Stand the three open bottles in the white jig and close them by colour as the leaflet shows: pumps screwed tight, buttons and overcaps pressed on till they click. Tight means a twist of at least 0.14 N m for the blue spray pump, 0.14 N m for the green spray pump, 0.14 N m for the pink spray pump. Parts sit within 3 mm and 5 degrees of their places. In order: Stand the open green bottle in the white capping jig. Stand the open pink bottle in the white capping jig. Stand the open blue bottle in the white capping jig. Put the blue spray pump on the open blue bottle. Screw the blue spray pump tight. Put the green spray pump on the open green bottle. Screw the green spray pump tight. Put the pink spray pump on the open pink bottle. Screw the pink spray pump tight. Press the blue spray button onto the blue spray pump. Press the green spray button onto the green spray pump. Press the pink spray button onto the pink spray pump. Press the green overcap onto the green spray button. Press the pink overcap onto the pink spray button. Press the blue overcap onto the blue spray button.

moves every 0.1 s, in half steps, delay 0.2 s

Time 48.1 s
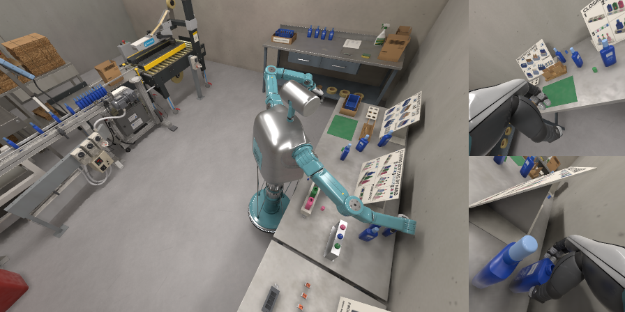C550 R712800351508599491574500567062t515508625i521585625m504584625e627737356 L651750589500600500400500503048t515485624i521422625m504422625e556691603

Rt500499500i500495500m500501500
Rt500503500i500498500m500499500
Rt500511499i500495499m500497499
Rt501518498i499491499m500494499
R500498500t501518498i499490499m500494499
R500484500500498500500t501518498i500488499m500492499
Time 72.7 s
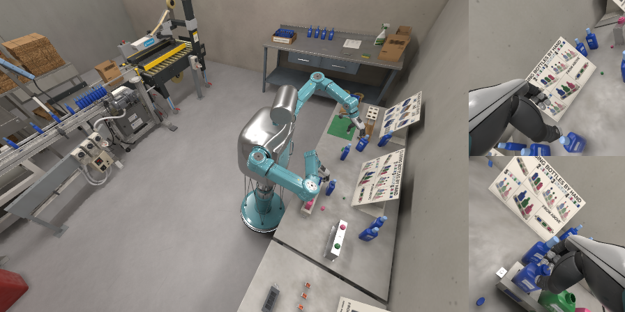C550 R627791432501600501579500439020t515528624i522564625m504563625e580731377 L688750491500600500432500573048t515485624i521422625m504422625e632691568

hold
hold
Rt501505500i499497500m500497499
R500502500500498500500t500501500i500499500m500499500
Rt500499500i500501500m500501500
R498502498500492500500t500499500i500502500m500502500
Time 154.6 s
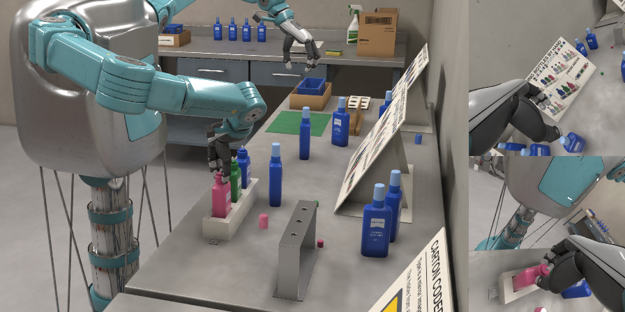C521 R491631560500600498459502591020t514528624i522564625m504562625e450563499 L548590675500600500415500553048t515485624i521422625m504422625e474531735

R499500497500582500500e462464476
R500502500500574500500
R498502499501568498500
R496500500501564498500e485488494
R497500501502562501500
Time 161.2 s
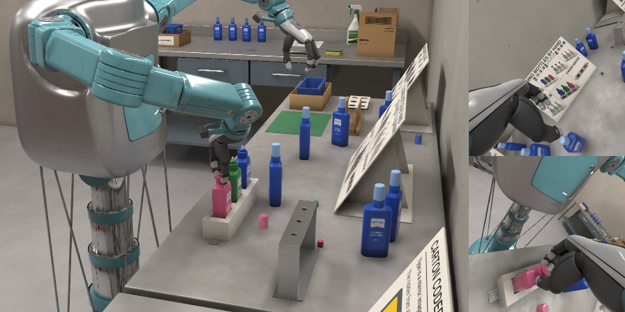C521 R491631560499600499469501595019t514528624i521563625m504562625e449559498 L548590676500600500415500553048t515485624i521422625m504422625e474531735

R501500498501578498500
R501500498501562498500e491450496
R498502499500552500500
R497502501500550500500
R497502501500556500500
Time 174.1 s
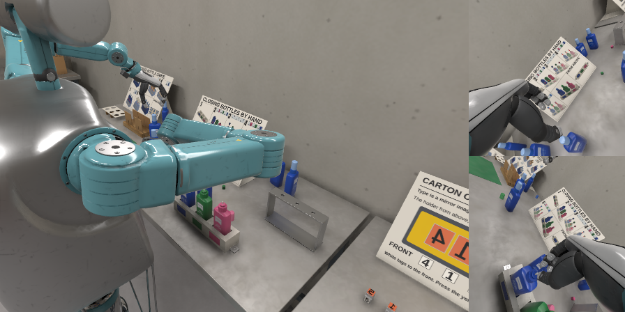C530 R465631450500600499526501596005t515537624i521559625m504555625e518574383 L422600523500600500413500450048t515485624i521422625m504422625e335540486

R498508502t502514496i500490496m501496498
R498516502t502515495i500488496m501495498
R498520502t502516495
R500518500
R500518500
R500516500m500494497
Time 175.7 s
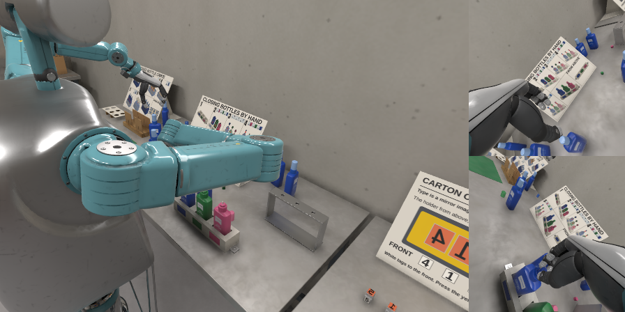C530 R465634450501600499526501596004t515537624i521558625m504555625e517577383 L423600524500600500413500450048t515485624i521422625m504422625e335540486

hold
hold
R500502500t501508498i500494498m500497499
R500506500t499500500i500499500m500499500
Rt500499500i500501500m500501500
Rt500499500i500502500m500502500
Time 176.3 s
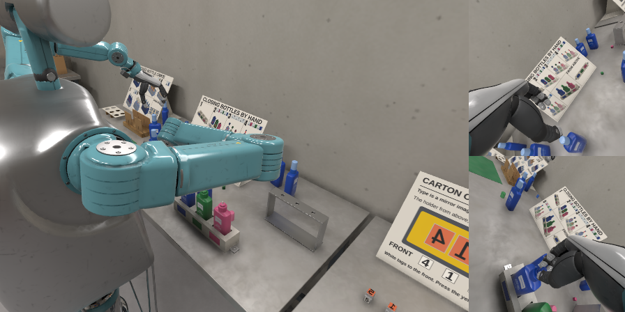C530 R465633450501600499526500597005t515537624i521558625m504555625e517576383 L423600523500600500413500450048t515485624i521422625m504422625e335540486

Rt500499500i500502500m500503500
Rt500498500i500503500m500503500
Rt500493500i500506500m500509500
Ri500505500m500507500
Ri500502500m500505500
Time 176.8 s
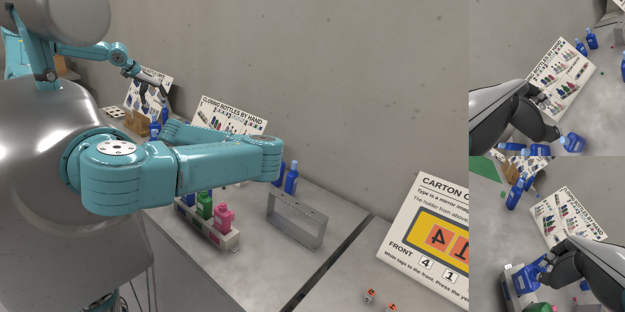C530 R465634450501600499526501596011t515534625i521561626m504558625e517576383 L423600523500600500413500450048t515485624i521422625m504422625e335540486

hold
R500490500t500496500i500503500m500504500e502488502 L493506495500496498500t500495500i500505500m500505500
R500472500t500491500i500509500m500509500e504476502 L482514486498490496500
R506458495t500488500i500512500m500512500 L476526476494488497500t500495500i500505500m500505500
R519454486500502500500 L477534470494486497500t500496500i500504500m500504500
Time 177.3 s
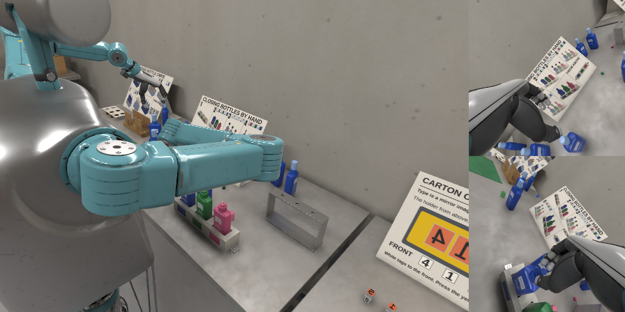C530 R465633450500600499526501596024t515527625i521566626m504566625e517576383 L422600523501600500414500450046t515484624i521423625m504423625e334541486

R528456481 L478540464493486495500t500501500i500501500m500499500e465620487
R532456481500502500500 L484540461493488495500t501491499i500506499m500503500e475680486
R547458469500504500500 L504554455493494495500t500498500i500501500m500502500e497660486
R572458453500506500500 L517574452494498497500t500492499i500506499m500503500e507594487
R587464441500506500500 L547574451498510498500t499502500i500498500m500501500e530576501
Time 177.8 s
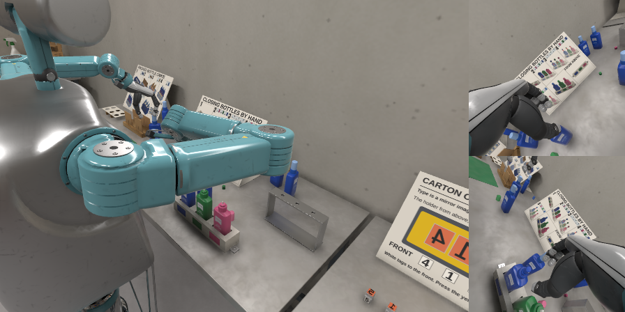C530 R470622447500600500527500596048t515516625i522578626m504578625e522568379 L418608514506600495420502440034t515478624i521430625m504428625e325567483

R589470441500508500500 L568566459502520498500e557586508
R589478441498508500500 L583560470502526498500
R593480440498508500500 L594556475504532500500m500499500
R596480436500508500500e510484382 L598554474506534501500
R596480434500508500500 L600554472506536501500
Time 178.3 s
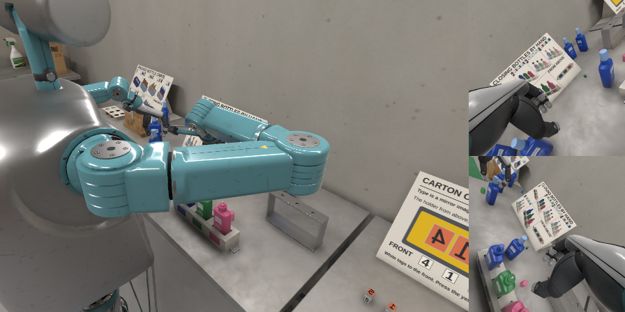C530 R491613433500600500533500594048t515516625i522578626m504578625e532563354 L431626504508599492414503449031t515476624i521430625m504430625e335593483

R594482436500508500500 L600554474506536501500
R596482438500508500500 L598554476506534499500
R596482436500508500500 L598554478506534499500
R596482436500508500500 L598554476504534500500
R596482436500508500500 L598554476504534502500
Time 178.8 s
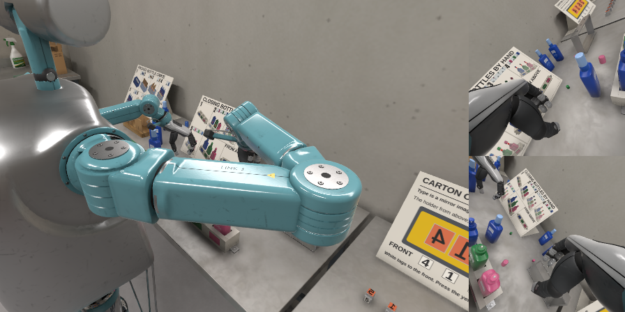C530 R517608416500600500540500592048t515516625i522578626m504578625e532560324 L457641497504600495402503479032t515477624i521429625m504429625e362608484

R596482436498508500500 L598554478504534502500
R594482436500508500500 L598554478504534502500
R594482436500508500500 L596554478504534502500
R583484445500508500500 L579550482504528500500
R560488460 L547542489502516500500
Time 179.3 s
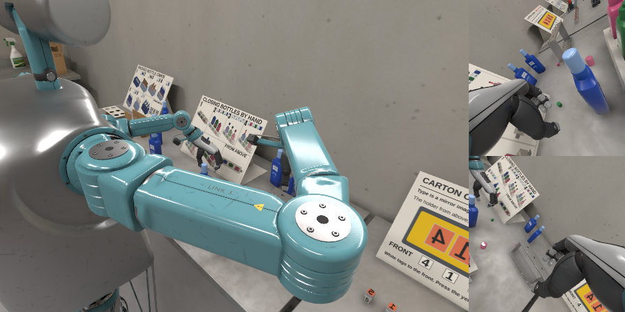C530 R542603399500600500547500588048t515516625i522578626m504578625e525561305 L484655491501600498401501512032t515477624i521429625m504429625e390611481

R534494477 L518530496
R513496491500502498500 L502514500
L498504500500500498500
hold
hold
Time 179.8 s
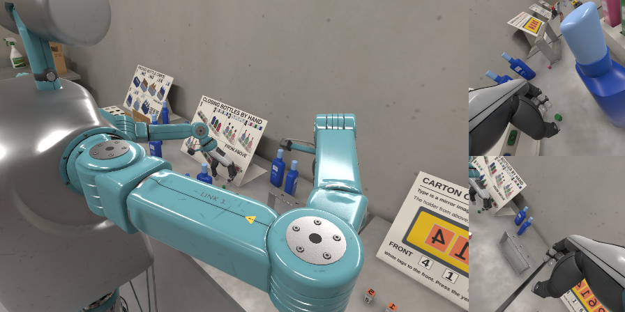C530 R556600390500600501550500587048t515516625i522578626m504578625e522561300 L495664488500600500403500526032t515477624i521429625m504429625e405609475

hold
L506510499
L510520497t501492499i500504500m500503500
L508528497t500499500i500501500m500502500
L504530498t501495500i500503500
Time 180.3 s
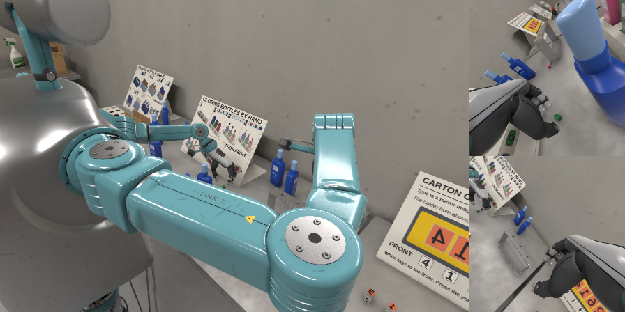C530 R556600390500600501550500586048t515516625i522578626m504578625e522561300 L496666488500600500403501526032t515477624i521430625m504430625e406609475

L500526500t501484496i500510497m500506498
L500522500t500498500i500501500m500501500
Lt499506501
L500504500
hold
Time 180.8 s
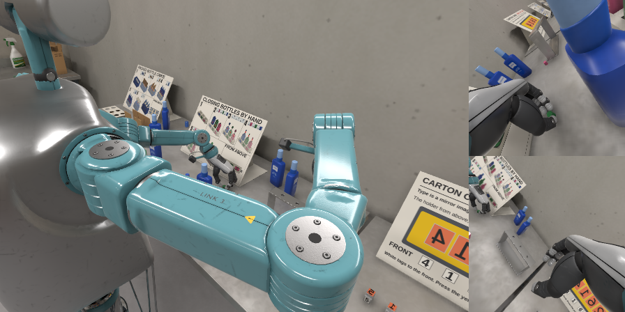C530 R556600390500600500550500586048t515516625i522578626m504578625e522561300 L496673488500600499403501526016t516466623i521436624m504434624e409609472

hold
Lt500497500i500501500m500502500
Lt501495500i500504500m500504500
Lm500504500
Lt500496500i500504500m500504500
Lt500497500i500504500m500504500
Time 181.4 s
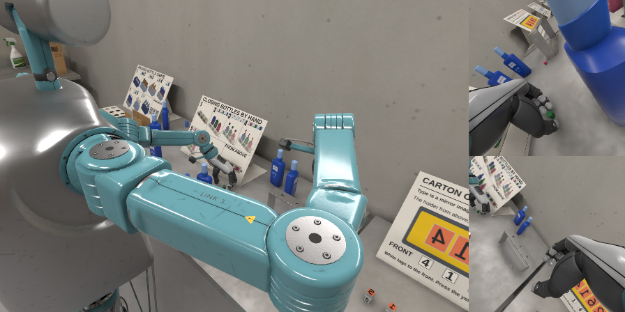C530 R556600390500600501550500586048t515516625i522578626m504578625e522561300 L496673488500600500403500526022t515471624i521434625m504435625e409610472

Lt500497500i500504500m500504500
Lt500497500i500504500m500504500
Lt500497500i500504500m500505500
Lt500497500i500504500m500505500
Lt500501500i500505500m499500500
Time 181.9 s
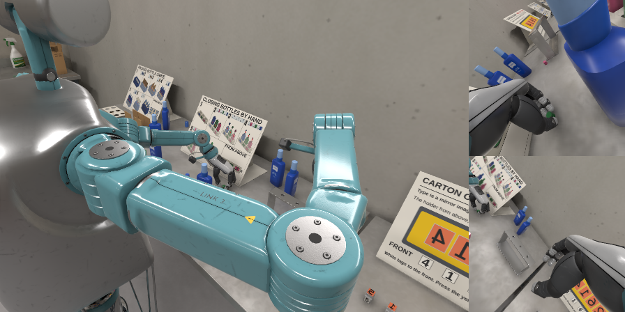C530 R556600390500600501550500586048t515516625i522578626m504578625e522561300 L496673488500600500403500526010t515466624i521441625m504441625e409610472

Lt500497499i500501499m500500499
Lt500492498i500502499m500501499
L500498500
L500482500t500494498
L500462500i499504498m500503499
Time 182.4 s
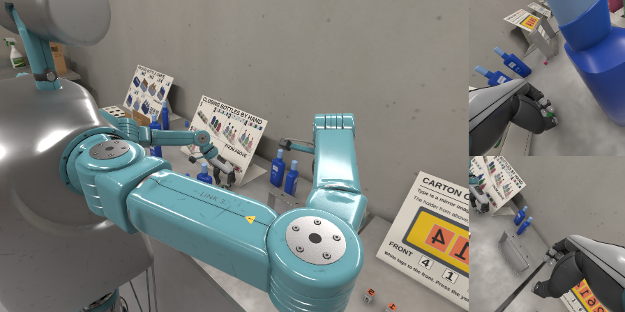C530 R556600390500600501550500586048t515516625i522578626m504578625e522561300 L496673488500600500403500526008t515466624i521443625m504443625e409610472

L500430500
L500406500t501494499i500505499m500504499
L500392496t501493498i500505499
L497390492t501492498
L494390482t500491497i499505498m501503498
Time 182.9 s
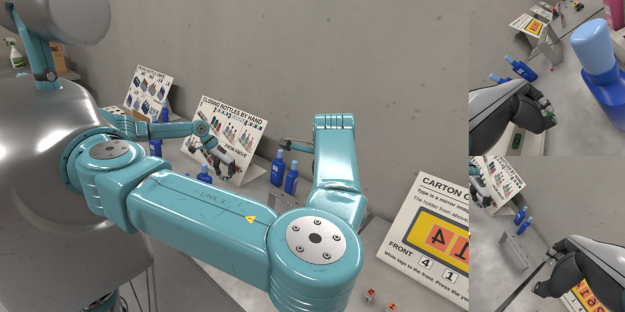C530 R556600390500600501550500586048t515516625i522578626m504578625e522561300 L496662488501600500403501526006t515465624i521443625m504443625e405607476

L493394471m501504498
L487402455
L482414440i500506498
L476434422
L473454408e496500502
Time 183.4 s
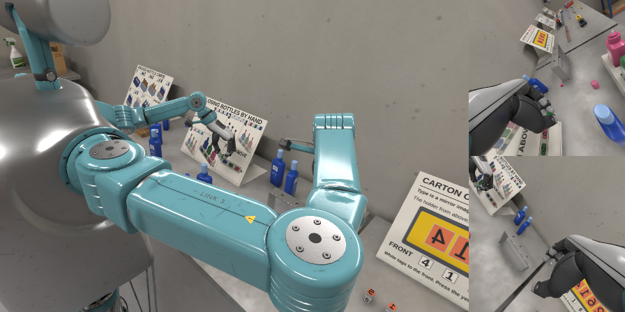C530 R556600390500600501550500586048t515516625i522578626m504578625e522561300 L495630482501600500403501526005t516464624i521444625m504444625e403601482

L472476398
L471490394
L469502391
L469510393
L472528400
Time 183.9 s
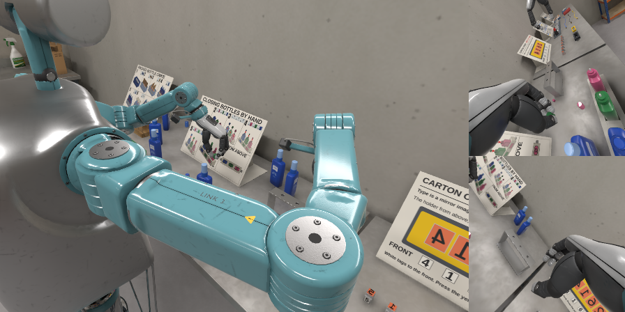C530 R556600390500600500550500586048t515516625i522578626m504578625e522561300 L488620458501600500403501525005t516464624i521444625m504444625e402603482

L475540414
L485546447
L494542480
L500526498
hold
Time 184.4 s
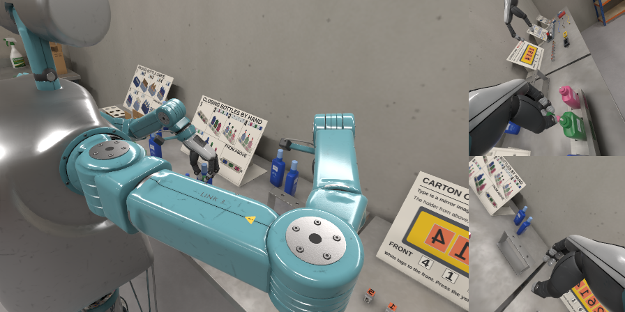C530 R556600390500600501550500586048t515516625i522578626m504578625e522561300 L481627434501600500403501525005t516464624i521444625m504444625e402611475

L500502500
hold
L500502500t499490497i499506498m500505498
L500508500t500485495i499509496m500506497
L502516498i499510496
L502520498t500485495m501507497
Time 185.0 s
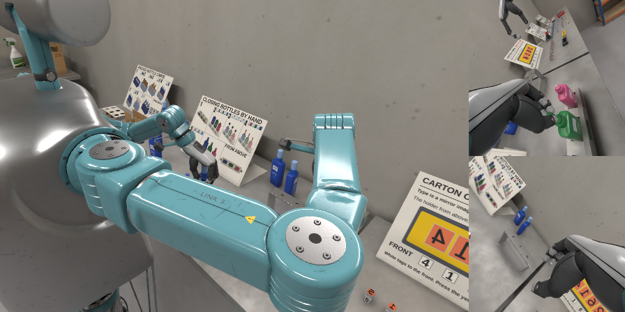C530 R556600390500600501550500586048t515516625i522578626m504578625e522561300 L481630434500600500403501526005t516464624i521444625m504444625e401613474

L502518500t499490497i499506498m501505498
L500518502
L500516500
L498516500t500487496i500507498m500505498
Lt500485495i500508497m500506498
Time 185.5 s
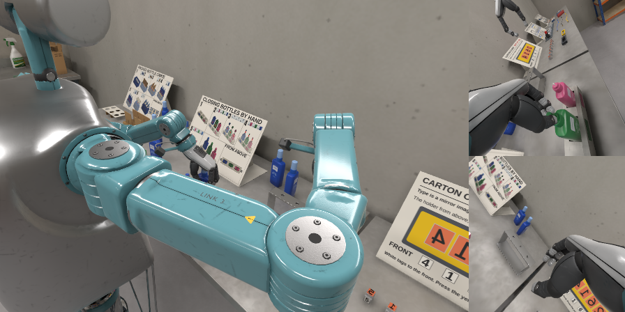C530 R556600390500600501550500586048t515516625i522578626m504578625e522561300 L481634434501600500403501526004t516464624i521444625m504444625e400614473

Lt500483494i499509497
Li499508497
L500508500
L500500502m501506497
L500494502
L500490500
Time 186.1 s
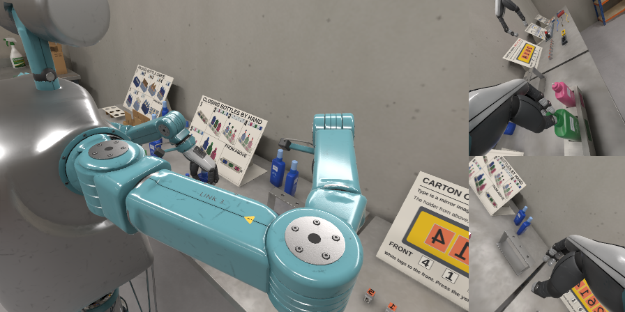C530 R556600390500600501550500586048t515516625i522578626m504578625e522561300 L481635434501600500403501526004t516464624i521446625m504444625e399614473

L500490498
L500492500
L500496500
hold
L500500500t500488496i499506498m500505498
